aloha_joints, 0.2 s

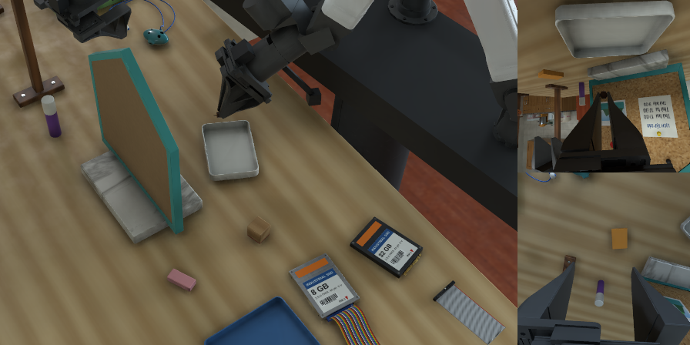R joints 1 30 89 64 92 -1, 399 -300 176, -5 -4 -100, -5 100 -4, 75. L joints 61 32 124 -24 115 21, 334 -74 92, 70 -38 -61, 47 88 0, 9. Camera 958 629 1083, -45 -44 -77, -73 68 4
[1.065, 0.553, 2.166, -0.411, 2.014, 0.375, 0.13, 0.022, 0.523, 1.554, 1.116, 1.611, -0.023, 1.00]

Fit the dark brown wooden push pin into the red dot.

[1.093, 0.531, 2.007, -0.200, 2.096, 0.450, 0.09, 0.022, 0.523, 1.554, 1.116, 1.611, -0.023, 1.00]
